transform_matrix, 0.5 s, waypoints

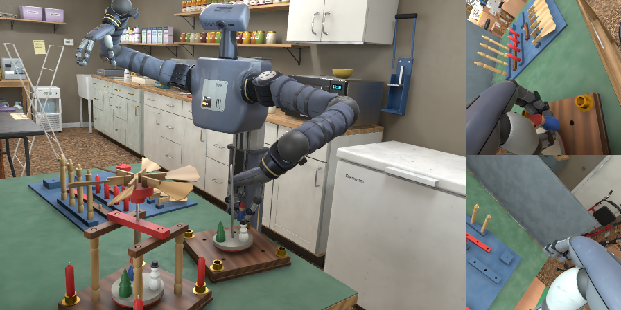R 460 -228 413, 0 0 -100, 100 0 0, 96, tips 15 -12 123, 21 106 124, 4 106 125, -13 107 122, -28 104 102. L 501 472 78, 25 0 -97, -10 99 -3, 12, tips 15 -32 124, 24 -62 126, 7 -56 124, -10 -43 56, -22 -42 51. Base. Camera 1237 1057 466, -74 -63 -24, -66 75 5
right matrix: 0.000 1.000 -0.001 0.460 1.000 0.000 0.001 -0.228 0.001 -0.001 -1.000 0.413; gripper: 0.096; thumb: 0.015 -0.012 0.123; index: 0.021 0.106 0.124; middle: 0.004 0.106 0.125; ring: -0.013 0.107 0.122; little: -0.028 0.104 0.102
left matrix: -0.963 -0.103 0.249 0.501 -0.106 0.994 0.001 0.472 -0.248 -0.025 -0.969 0.078; gripper: 0.012; thumb: 0.015 -0.032 0.124; index: 0.024 -0.062 0.126; middle: 0.007 -0.056 0.124; ring: -0.010 -0.043 0.056; little: -0.022 -0.042 0.051
base: 0.000 0.000 0.000

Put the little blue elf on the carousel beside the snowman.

right matrix: 0.001 1.000 -0.001 0.461 1.000 -0.001 0.000 -0.228 0.000 -0.001 -1.000 0.412
left matrix: -0.980 -0.126 0.157 0.494 -0.139 0.988 -0.070 0.470 -0.146 -0.091 -0.985 0.061; gripper: 0.000; thumb: 0.018 -0.042 0.121; index: 0.022 -0.052 0.122; ring: -0.011 -0.042 0.057
